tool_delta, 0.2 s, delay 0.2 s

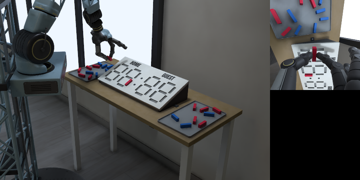R -155 664 1889, 29 94 19, 76 -34 55, 10, tips 0 -20 176, 30 111 167, 0 13 179, -30 111 167. Base. Camera 822, 0 43 90, 100 -1 0

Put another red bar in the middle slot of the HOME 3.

R460490534492499489490t500504499i500500500m500493498r500500500 B500500500
